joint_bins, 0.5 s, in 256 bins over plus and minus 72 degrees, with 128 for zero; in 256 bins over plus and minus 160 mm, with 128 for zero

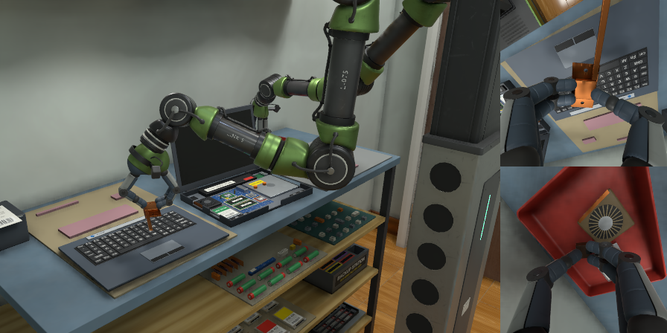R joints 4 33 51 -15 -41 -155, 745 -284 890, 11 0 -99, -93 35 -10, 6, tips 0 -11 144, 12 12 146, -12 12 146. L joints 34 -4 117 -17 -76 -155, 403 471 964, 0 0 -100, 50 86 0, 19, tips 0 18 129, 12 -17 131, -12 -17 130. Torso joints 727. Base. Camera -411 1048 1441, 62 -70 -36, -74 -67 2

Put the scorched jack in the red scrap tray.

128 129 125 127 130 129 0 128 128 128 128 128 128 128 128 128 128 128 128 128 128 128 8 128 128 128 128 128 128 128 128 128 128 128 128 128
